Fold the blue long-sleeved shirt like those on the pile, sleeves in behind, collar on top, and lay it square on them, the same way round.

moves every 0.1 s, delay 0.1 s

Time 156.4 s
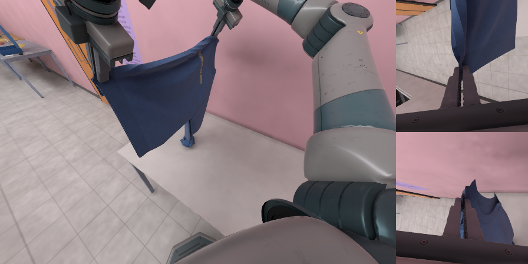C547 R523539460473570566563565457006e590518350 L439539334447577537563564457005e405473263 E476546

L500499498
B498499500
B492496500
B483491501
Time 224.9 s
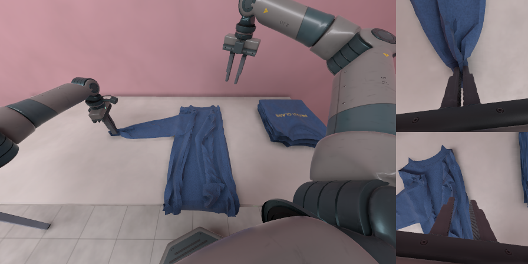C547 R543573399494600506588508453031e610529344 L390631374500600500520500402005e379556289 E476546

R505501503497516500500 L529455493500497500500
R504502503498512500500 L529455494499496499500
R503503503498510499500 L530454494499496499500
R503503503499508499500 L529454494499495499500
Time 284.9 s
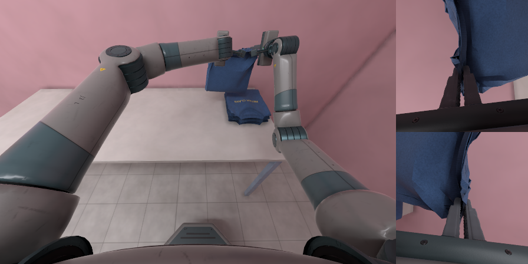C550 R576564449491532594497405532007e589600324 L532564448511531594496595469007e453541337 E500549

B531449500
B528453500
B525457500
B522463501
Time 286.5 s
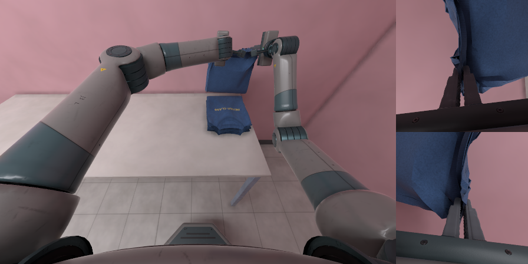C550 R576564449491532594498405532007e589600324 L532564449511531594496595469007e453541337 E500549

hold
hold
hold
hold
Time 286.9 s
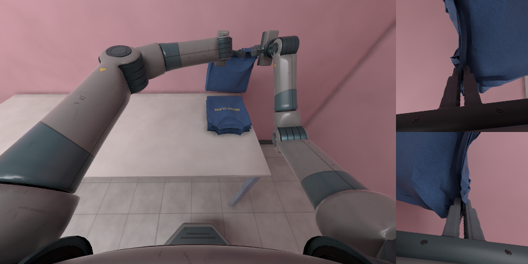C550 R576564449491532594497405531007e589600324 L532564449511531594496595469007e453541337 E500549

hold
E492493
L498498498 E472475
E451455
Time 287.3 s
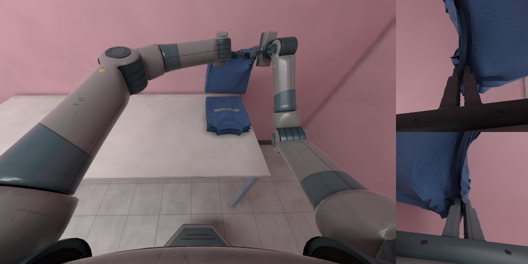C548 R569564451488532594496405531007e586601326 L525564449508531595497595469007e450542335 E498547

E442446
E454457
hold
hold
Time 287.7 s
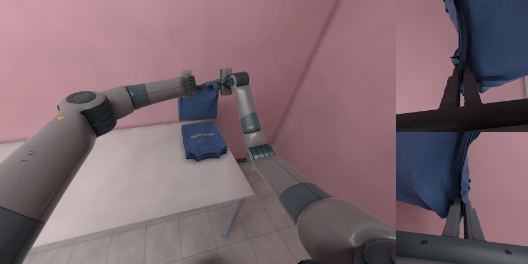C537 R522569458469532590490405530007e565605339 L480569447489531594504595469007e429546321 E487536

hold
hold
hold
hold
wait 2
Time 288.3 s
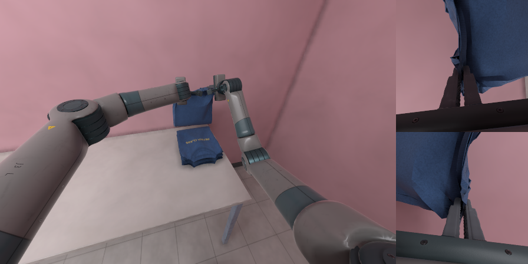C536 R519569458468532589490405530007e563606340 L477569447488531594504595469007e428546320 E486536

hold
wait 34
R499498503 L499499502
R498499508 L498499508
R497500514 L497500515
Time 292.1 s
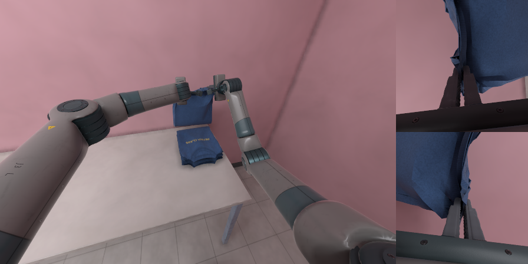C536 R519569459468532589490405530007e563605340 L477569447488531594504595469007e428547320 E486536

R496502519 L496501519
R496504521e498484507 L496504522500501500500
R496505522e503482508 L496506522
R497507521e503483507 L495508521
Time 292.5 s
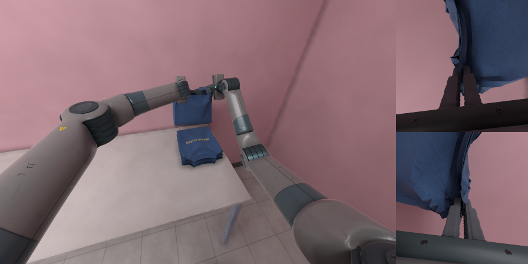C536 R518570466468532589490405530007e562600342 L476570455488532594504595469007e436549321 E486536

R497511519e498487505 L496510519
R496514516 L496514515
R496518513 L496518512
R496520510 L496521508
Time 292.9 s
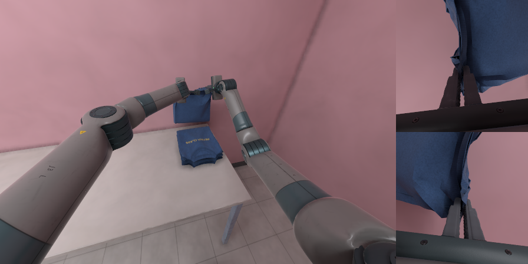C536 R517575473468532589490405530007e562597344 L475575462489532594504595469007e446554321 E486536

R497521507500501499500 L497521505
R498518503 L497519501
R499514500 L498514498
R499507499 L498507496
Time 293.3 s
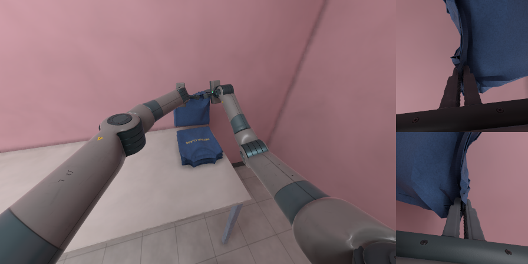C536 R517582476468532589489405530007e561599343 L474582465489531594504595469007e452558321 E486536

hold
R499498498
hold
hold
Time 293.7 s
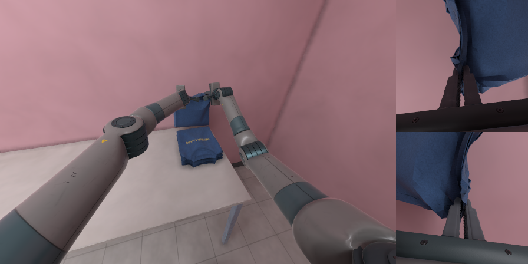C536 R517584476469532589489405530007e560600343 L474584466488531594504595469007e453559321 E486536

hold
hold
hold
hold
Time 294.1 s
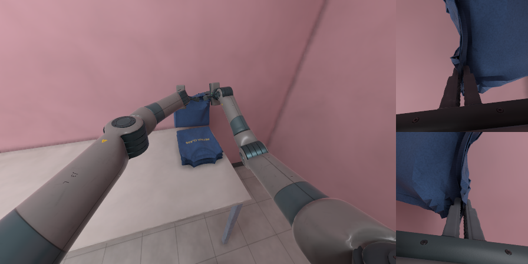C536 R517584476469532589489405530007e560600343 L474584466488531594504595469007e453559321 E486536

R499499498 L498499495
R499504497 L498504494
R499511496 L499511493
R500519493 L500520490
R501525489 L501525487
R503527484 L502527482
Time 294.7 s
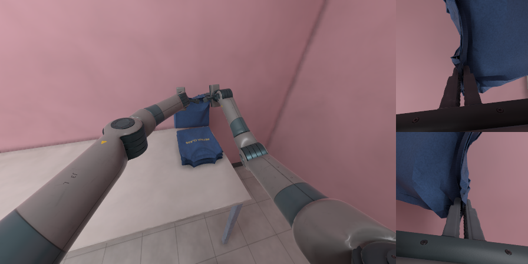C536 R516588476469532589489405530007e561602342 L474588465488531594504595469007e451561321 E486536

R505525479 L503525478
R506521476501500500500 L504522474e474509499
R506520474 L505521472
R505520473 L505520472
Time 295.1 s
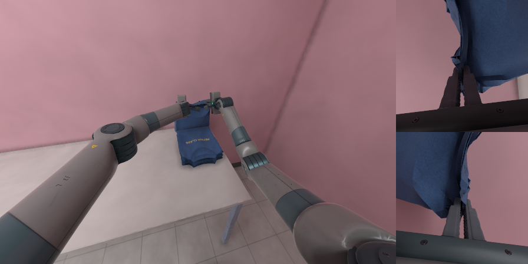C536 R518598469469532590489405530007e565615335 L476598458488531594504595469007e439566321 E486536

R505521474 L505521472
R505521475 L505521474
R505521475 L505521474501500500500
R505521474501500500500 L505522474
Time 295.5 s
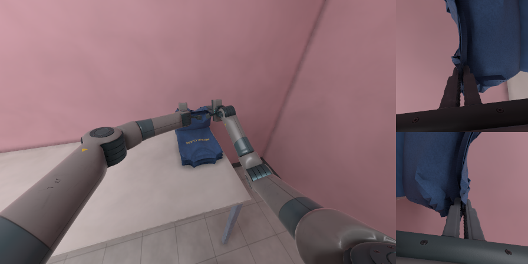C536 R520605462469531590489405530007e568622330 L478605450488531594503595469007e433569321 E486536

R505521474 L505522474
R505521475501500501500 L505521475501500500500e490513496
R506521475501500501500e512522479 L505522475e492513497
R506522475 L505521475501500500500
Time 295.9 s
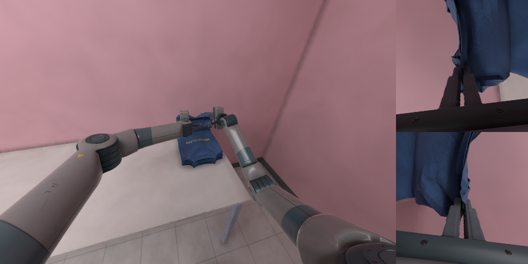C536 R522612453469530590490405529007e571631322 L480613442488530595503595470007e428574319 E486536

R506521475501500500500 L505521474
R504522475501500500500 L505522474501500500500
R504522475e498523474 L505522474
R504522475501500500500e489525471 L505521475501500500500
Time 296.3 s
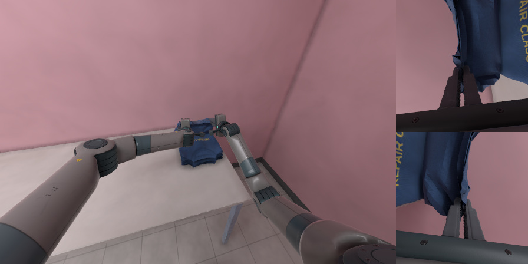C536 R525621444469529590490404527007e575640312 L482621433489529595503596472007e424580318 E486536

R505521475e485525470 L505521475501500500500
R506521475502500500500e489523470 L505521475
R505521475e494520470 L505522475501500500500
R506522475502500501500e499518471 L505522475
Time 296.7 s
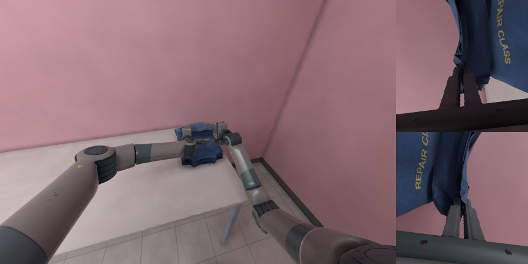C536 R527629436468528591491404526007e572649301 L484629425489528595503596473007e423586316 E486536

R505521475e501516472 L505522475501500500500
R505522475 L505522475502500500500
R505521475501500500500 L505522475
R505522475502500500500 L505522475e503518495
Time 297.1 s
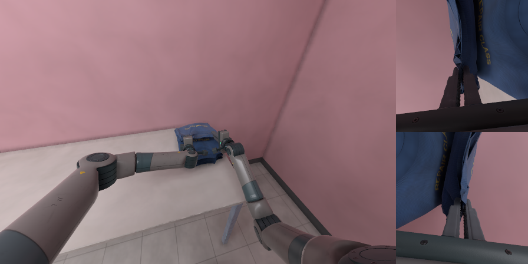C536 R528637428468526591491403525007e573654291 L486637417489526596503597474007e422592314 E486536

R505521476 L505521476501500500500e503517495
R504518479 L505517479501500500500e502514495
R503513484501500501500e497508482 L503513483e503512496
R502507490e494505489 L502507490501500500500e503507498
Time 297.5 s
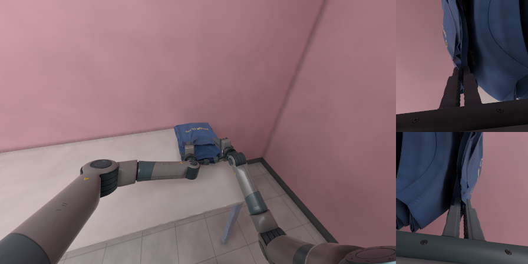C536 R530644421468524591492403523007e574658282 L488644410489524596503597476007e423597313 E486536

Re494502495
hold
hold
hold
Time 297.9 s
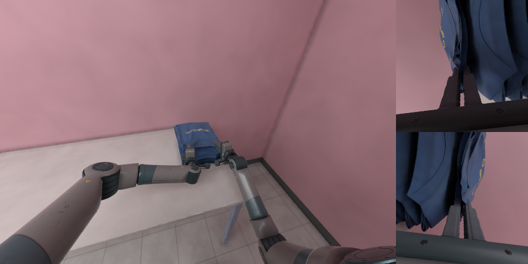C536 R531646419467524592492403522007e573659280 L488646408489524597503597477007e423598313 E486536

L499498498
hold
L499498498
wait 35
R500501497 L500501496
R500504495e494503495 L501504494
R501507492501500500500e492505490 L502507490501500500500
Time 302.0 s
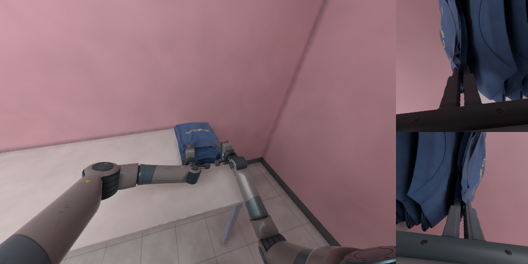C536 R531646419468524592492403522007e573659279 L488646408489524596503597476007e423598312 E486536

R502509489502500500500e491506486 L503509488502500500500
R503509487e492506484 L504510486
R504509486e493506484 L504510484
R504511484e494506484 L504509484
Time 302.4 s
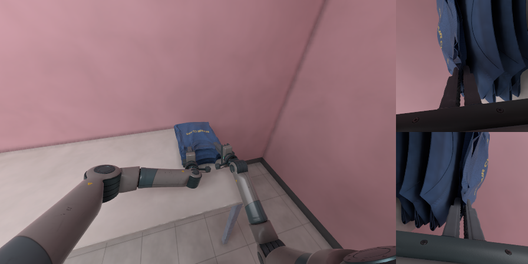C536 R532649416467521592493402520007e570661274 L489649404489522597503598478007e424602311 E486536

R504512484e493505485 L504509484
R504510486e492504487 L504508486
R503509488e492503490 L503506488
Re494502494 L502505491
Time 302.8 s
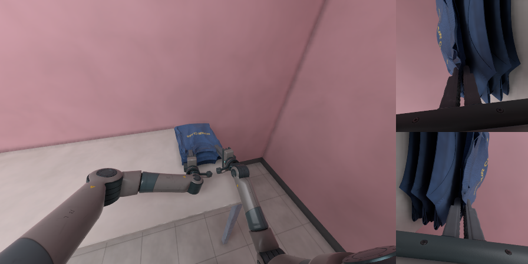C536 R533651413467520592493402518007e569662270 L491651401488521597502598479007e425604311 E486536

hold
hold
R501507497
hold
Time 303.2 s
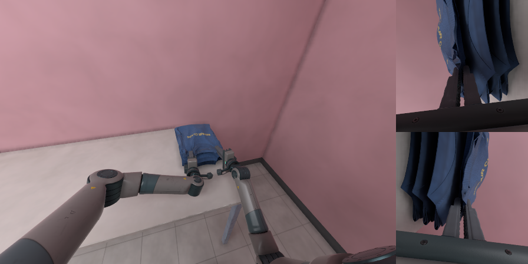C536 R533651412467520592493402518007e568663269 L491652400488520597502598480007e425604311 E486536

hold
R501504497497500499523 L501501497498500500523
R501501497 L501499497
R501495497 L501502495
R501491498 L501500495
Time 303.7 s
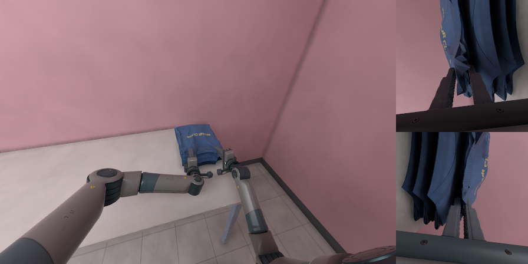C536 R533651412467521592493402520007e568663269 L491649400488519598502598481028e425603311 E486536

R500488498499500500500 L501498495
R500490498 L501497495
R500497497
hold
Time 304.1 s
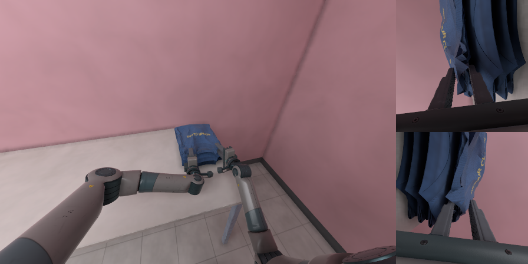C536 R533647411467521592493402520030e567663270 L491648399488521597502598479030e424602311 E486536

R500499498
hold
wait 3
R501500494 L501500494
R502500489500500500500 L502500489
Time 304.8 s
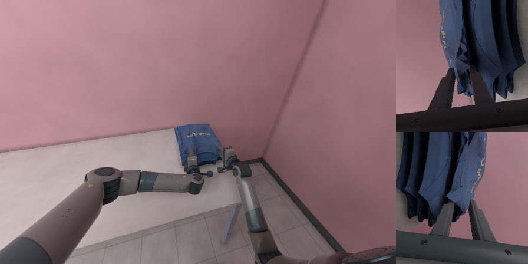C536 R533647411467522592493402520030e567663270 L491648399488521597502598479030e424602311 E486536

R504500482 L504499482500500500500
R505499477501500500500 L505498477501500500500e499503498
R506499475e499505477 L505497474e500504498
R506498474501500501500e492505475 L505495474502500500500e500504498
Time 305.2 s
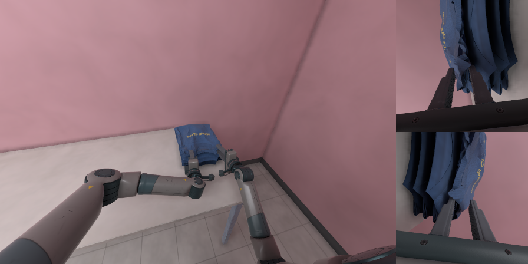C536 R535647404467520592493402519030e568664263 L493648392488521597502598480030e423603310 E486536

R506498474502500501500 L505495475502500500500e500505498
R505497474 L505494475502500500500e501505498
R506495474501500500500 L505492475502500500500e502504498
R505491475502500501500 L505491476502500500500e502504498
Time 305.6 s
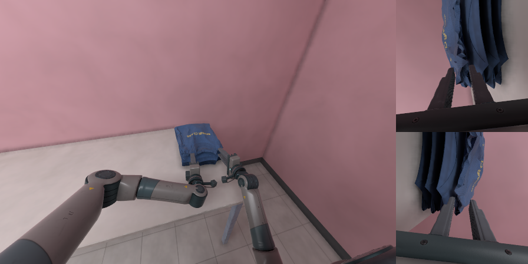C536 R537646396467518593494402517030e567665255 L495646384489519598502598481030e423605310 E486536

R505490476 L505490476502500500500e503503499
R505488477 L505489477502500500500e503502500
R505485479502500500500 L505487478502500500500
R504484480 L504484480
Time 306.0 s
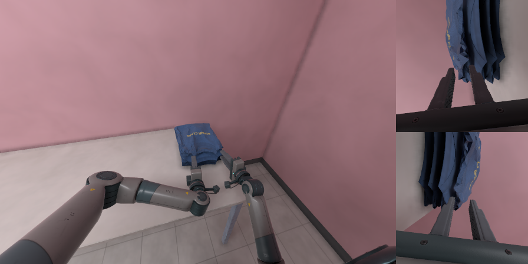C536 R539643389467517593495401516030e568665249 L496643377489517598502599483030e424605310 E486536

R504482481 L503482481502499500500
R503481482 L503481483
R502483486501500500500 L503484486
R501487490 L502487490
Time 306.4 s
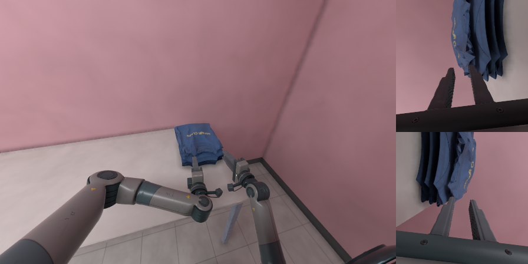C536 R540637383467516593494401515030e568666245 L498637370488515598502599485030e425605310 E486536

R501492494 L500492494
hold
L499498498
hold
hold
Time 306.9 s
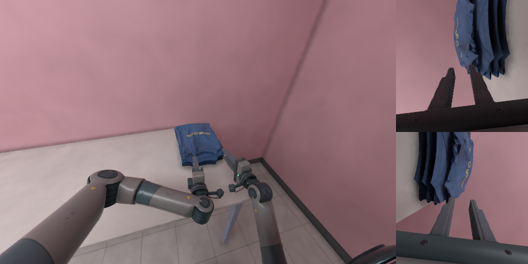C536 R541635381467515593495401514030e569666244 L498635369488515598502599485030e425605310 E486536

hold
hold
L500499500
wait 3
R497490504501500501540 L499490503501501500540
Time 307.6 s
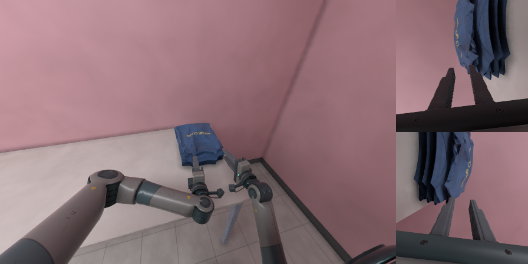C536 R541635381467515593495401514030e569666244 L498635369488515598502599485030e425605310 E486536

R495481510502500501540e495500519 L499480508502501501540e497486506
R492468517503500501540e491499531 L498468515504501501540e496477509
R490461522504500501540e488498540 L498461520504501501540e495473510
R487457527504500502540e484496547 L498458526505501500540e493472510
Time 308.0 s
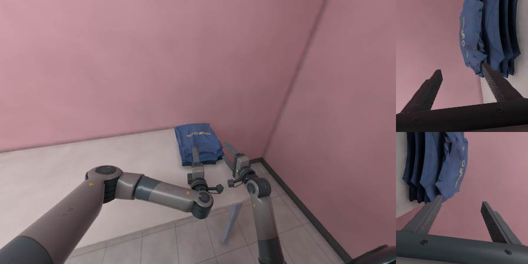C536 R539627386467512594496401511110e566665253 L498627374489512599501599488111e424599313 E486536

R485460531504500502517e482495549 L497460530504502500517e492473509
R482468537504500501500e481493549 L496469536504502500500e491476507
R480478541504500501500e482491546 L496478541504503500500e492480505
R478486545503499501500 L495487546503503500500e493485503
